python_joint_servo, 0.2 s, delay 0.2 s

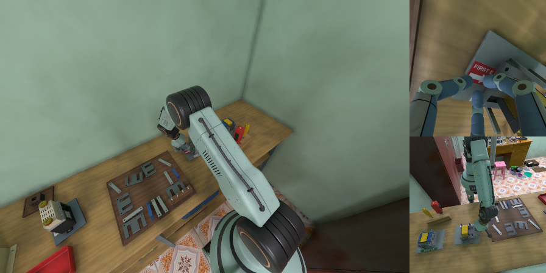R joints -2 52 85 -25 43 116, 565 -50 52, -2 -29 -96, -8 -95 29, 17, tips 0 -17 145, 15 9 145, -14 8 145. Torso joints 316. Base. Camera 33 164 768, 55 -39 -73, -58 -82 0
arm.servo_j([-0.040, 0.911, 1.478, -0.442, 0.755, 2.028])
arm.gripper.move(0.017)
arm.move_thumb(0.000, -0.017, 0.145)
arm.move_index(0.015, 0.009, 0.145)
arm.move_middle(-0.014, 0.008, 0.145)
torso.move(0.316)
base.move(0.000, 0.000, 0.000)

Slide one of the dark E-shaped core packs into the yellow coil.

arm.servo_j([-0.021, 0.920, 1.481, -0.447, 0.737, 2.018])
arm.gripper.move(0.012)
arm.move_thumb(0.000, -0.019, 0.147)
arm.move_index(0.016, 0.009, 0.147)
arm.move_middle(-0.016, 0.009, 0.147)
